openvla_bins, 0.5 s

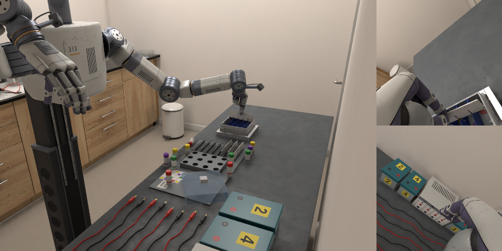R -273 -51 684, 1 92 38, 89 16 -42, 96, tips 15 -12 123, 21 106 124, 4 106 125, -13 107 122, -28 104 102. L 269 -70 1546, -2 90 44, -33 40 -85, 0, tips 16 -40 124, 17 -51 126, 6 -45 63, -10 -43 56, -22 -42 51. Base. Camera 632, -1 -92 -38

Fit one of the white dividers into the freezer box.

128 128 128 128 128 128 255 128 128 128 128 128 128 128 128 128 128 128 128 128 128 128 127 135 131 122 133 117 0 128 128 128 128 128 128 128 128 128 128 128 128 128 128 128 128 128 128
